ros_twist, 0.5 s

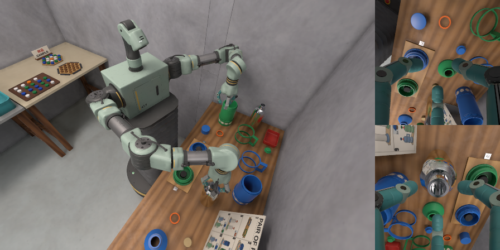R 612 -44 272, 0 0 -100, -99 13 0, 62, tips 0 -39 146, 34 20 146, -33 19 147. L 370 330 344, 0 -1 -100, 40 92 0, 46, tips 0 31 147, 27 -16 147, -27 -15 147. Base. Camera 698 -355 1025, -42 47 -78, 71 70 4

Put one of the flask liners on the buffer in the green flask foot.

right_twist: {linear: {x: -0.001, y: 0.001, z: -0.051}, angular: {x: 0.00, y: 0.00, z: 0.00}}
right_gripper: {position: 0.062}
right_thumb: {thumb_x: 0.000, thumb_y: 0.000, thumb_z: 0.000}
right_index: {index_x: 0.000, index_y: 0.000, index_z: 0.000}
right_middle: {middle_x: 0.000, middle_y: 0.000, middle_z: 0.000}
left_twist: {linear: {x: 0.000, y: 0.000, z: 0.000}, angular: {x: 0.00, y: 0.00, z: 0.00}}
left_gripper: {position: 0.046}
left_thumb: {thumb_x: 0.000, thumb_y: 0.000, thumb_z: 0.000}
left_index: {index_x: 0.000, index_y: 0.000, index_z: 0.000}
left_middle: {middle_x: 0.000, middle_y: 0.000, middle_z: 0.000}
cmd_vel: {linear: {x: 0.000, y: 0.000}, angular: {z: 0.000}}
